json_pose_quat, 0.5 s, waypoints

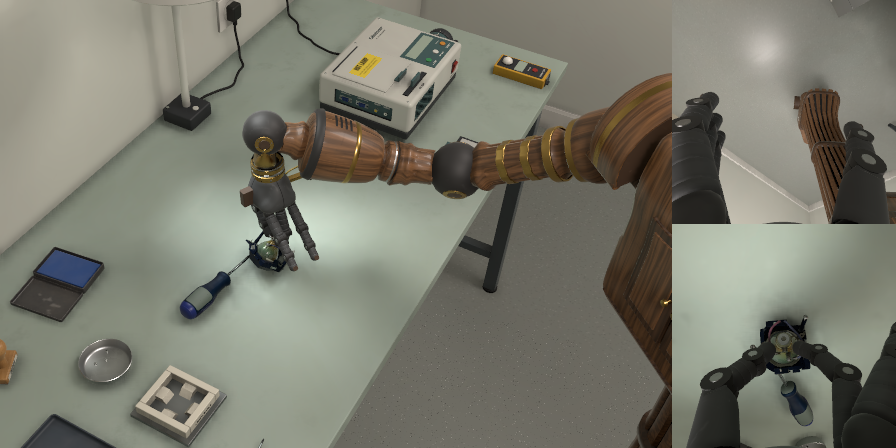R 577 -539 67, -3 8 -100, -33 94 8, 17, tips 0 -18 145, 23 103 129, 0 17 146, -23 103 129. L 433 370 328, 0 0 -100, 0 -100 0, 126, tips 0 76 145, 23 -74 147, 0 -74 147, -23 -74 147. Camera 823 560 1214, -23 -67 -70, -96 29 3
{"right": {"position": [0.577, -0.539, 0.067], "rotation": [0.008, 0.167, -0.985, -0.041], "gripper": 0.017, "thumb": [0.000, -0.018, 0.145], "index": [0.023, 0.103, 0.129], "middle": [0.000, 0.017, 0.146], "ring": [-0.023, 0.103, 0.129]}, "left": {"position": [0.433, 0.370, 0.328], "rotation": [0.000, 1.000, 0.000, 0.001], "gripper": 0.126, "thumb": [0.000, 0.076, 0.145], "index": [0.023, -0.074, 0.147], "middle": [0.000, -0.074, 0.147], "ring": [-0.023, -0.074, 0.147]}}

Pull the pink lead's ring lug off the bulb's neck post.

{"right": {"position": [0.578, -0.539, 0.064], "rotation": [0.009, 0.167, -0.985, -0.042], "gripper": 0.018, "thumb": [0.000, -0.019, 0.146]}, "left": {"position": [0.438, 0.369, 0.328], "rotation": [0.000, 1.000, -0.001, 0.000]}}
